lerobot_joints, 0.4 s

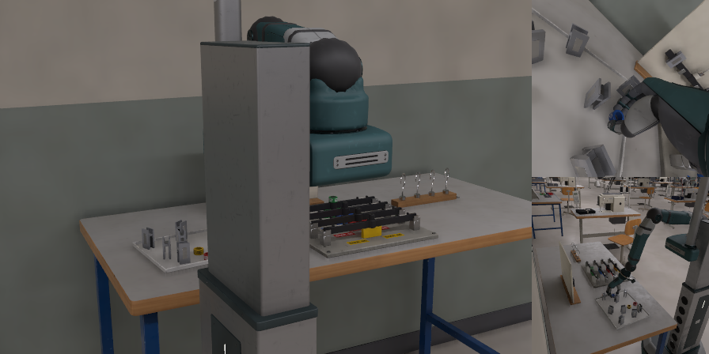R joints -81 75 90 -23 0, 134 571 19, 0 0 -100, 16 99 0, 19, tips 16 30 124, 21 64 125, 4 64 125. Torso joints 817. Base. Camera -577 -1001 593, 44 87 -23, 89 -45 -1
{"j1.pos": -81.1, "j2.pos": 75.2, "j3.pos": 90.5, "j4.pos": -22.6, "j5.pos": 0.3, "grip.pos": 20, "thumb_x.pos": 15.6, "thumb_y.pos": 29.6, "thumb_z.pos": 124.1, "index_x.pos": 20.9, "index_y.pos": 63.6, "index_z.pos": 125.2, "middle_x.pos": 3.6, "middle_y.pos": 63.6, "middle_z.pos": 125.0, "t1.pos": 817.4, "forward.pos": 0.0, "left.pos": 0.0, "turn_left.pos": 0.0}

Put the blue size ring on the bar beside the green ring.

{"j1.pos": -80.1, "j2.pos": 68.0, "j3.pos": 95.9, "j4.pos": -20.8, "j5.pos": -0.1, "grip.pos": 4, "thumb_x.pos": 15.5, "thumb_y.pos": 37.3, "thumb_z.pos": 122.1, "index_x.pos": 20.9, "index_y.pos": 58.6, "index_z.pos": 124.1, "middle_x.pos": 3.9, "middle_y.pos": 59.5, "middle_z.pos": 123.5, "t1.pos": 817.4, "forward.pos": 0.0, "left.pos": 0.0, "turn_left.pos": 0.0}
